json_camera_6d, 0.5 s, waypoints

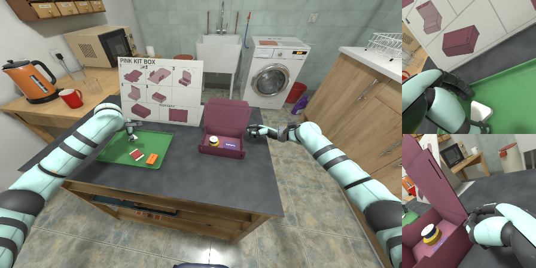R 197 15 578, -89 46 5, -25 -57 79, 0, tips 28 66 79, 24 92 102, 4 33 54. L -313 4 627, 1 70 71, 36 66 -66, 48, tips 13 -9 105, 18 -70 105, 4 -70 105. Base. Head 2 31. Camera 470, -1 -70 -71
{"right": {"position": [0.197, 0.015, 0.578], "rotation": [-0.385, -0.686, -0.617, -0.251, -0.566, 0.785], "gripper": 0.000, "thumb": [0.028, 0.066, 0.079], "index": [0.024, 0.092, 0.102], "middle": [0.004, 0.033, 0.054]}, "left": {"position": [-0.313, 0.004, 0.627], "rotation": [0.935, -0.257, 0.246, 0.355, 0.663, -0.659], "gripper": 0.048, "thumb": [0.013, -0.009, 0.105], "index": [0.018, -0.070, 0.105], "middle": [0.004, -0.070, 0.105]}, "base": [0.000, 0.000, 0.000], "head": [0.041, 0.548]}

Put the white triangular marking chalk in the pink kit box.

{"right": {"position": [0.197, 0.015, 0.578], "rotation": [-0.384, -0.686, -0.618, -0.251, -0.566, 0.785], "gripper": 0.000, "thumb": [0.028, 0.065, 0.080], "index": [0.024, 0.092, 0.102], "middle": [0.004, 0.033, 0.055]}, "left": {"position": [-0.313, 0.010, 0.632], "rotation": [0.935, -0.256, 0.244, 0.354, 0.664, -0.658], "gripper": 0.034, "thumb": [0.013, -0.019, 0.105], "index": [0.018, -0.061, 0.105], "middle": [0.004, -0.061, 0.105]}, "base": [0.000, 0.000, 0.000], "head": [0.041, 0.548]}
